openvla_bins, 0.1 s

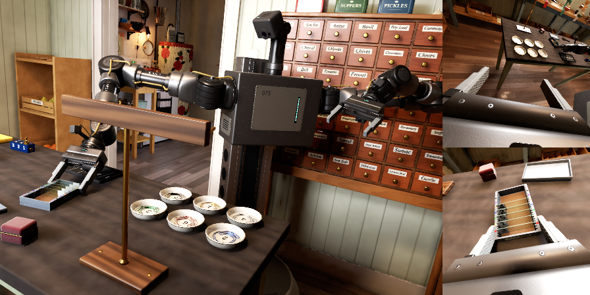R -424 102 874, -24 74 -63, -97 -15 20, 86. L 387 -69 969, -70 57 -42, -68 -39 62, 110. Camera 378, 10 -96 -25

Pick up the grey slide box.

128 126 127 128 128 128 177 128 128 128 128 128 128 255
